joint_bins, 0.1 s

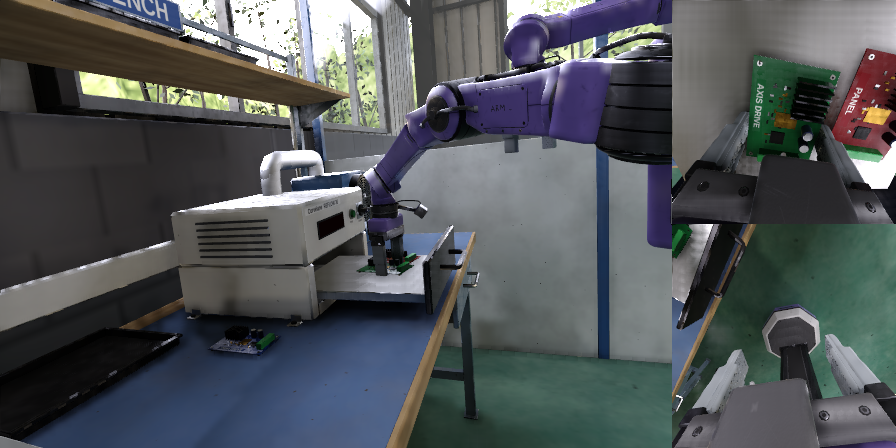R joints 138 14 63 90 107 98 -149, 453 -7 332, 0 0 -100, 0 -100 0, 94. L joints 104 0 6 39 15 -76 59, 673 226 75, 0 0 -100, 55 -83 0, 79. Torso joints 746. Camera -189 695 340, 92 -36 -15, -38 -92 -10

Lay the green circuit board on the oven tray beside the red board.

128 128 128 128 128 128 128 255 128 128 128 128 128 128 128 255 128
